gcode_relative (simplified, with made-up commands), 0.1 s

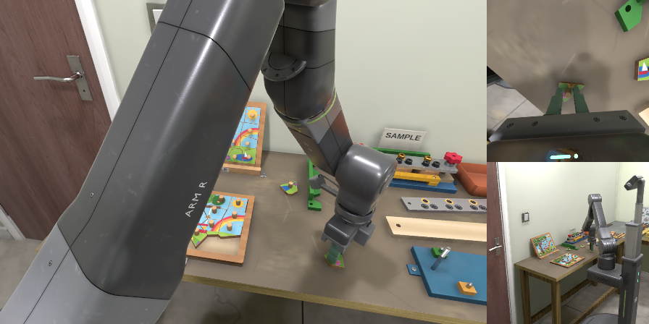R 411 -339 826, 0 0 -100, 82 -57 0, 21. Base. Camera 27 -186 1331, 79 12 -60, 16 -99 2

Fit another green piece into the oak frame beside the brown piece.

G91 G1 X0.0 Y0.0 Z0.0 A0.0 B0.0 C0.0 S0.1
